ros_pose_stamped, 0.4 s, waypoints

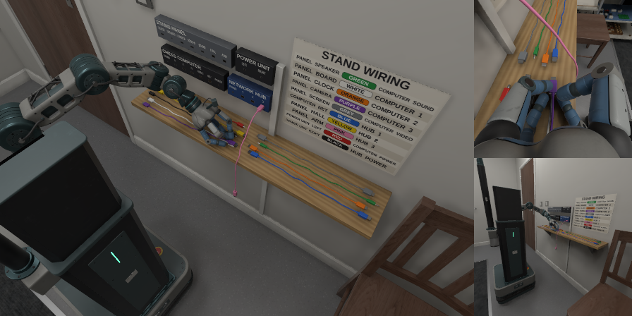R -209 -548 801, -76 -13 -63, 32 77 -55, 19, tips 0 -13 158, 21 0 125, 0 25 157, -26 0 158. Base. Camera -701 50 1693, 36 -49 -80, -80 -60 0
pose: {position: {x: -0.2091, y: -0.5476, z: 0.8010}, orientation: {x: -0.276, y: -0.860, z: 0.198, w: 0.381}}
gripper: {position: 0.0192}
thumb: {thumb_x: 0.0000, thumb_y: -0.0135, thumb_z: 0.1575}
index: {index_x: 0.0207, index_y: 0.0000, index_z: 0.1246}
middle: {middle_x: 0.0000, middle_y: 0.0247, middle_z: 0.1574}
ring: {ring_x: -0.0257, ring_y: 0.0000, ring_z: 0.1581}
base: {forward: 0.0000, left: 0.0000, turn_left: 0.000}

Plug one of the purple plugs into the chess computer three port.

pose: {position: {x: -0.2092, y: -0.5476, z: 0.8011}, orientation: {x: -0.276, y: -0.860, z: 0.198, w: 0.381}}
gripper: {position: 0.0125}
thumb: {thumb_x: 0.0000, thumb_y: -0.0138, thumb_z: 0.1574}
index: {index_x: 0.0208, index_y: 0.0000, index_z: 0.1245}
middle: {middle_x: 0.0000, middle_y: 0.0178, middle_z: 0.1572}
ring: {ring_x: -0.0159, ring_y: 0.0000, ring_z: 0.1563}
base: {forward: 0.0002, left: 0.0000, turn_left: 0.000}
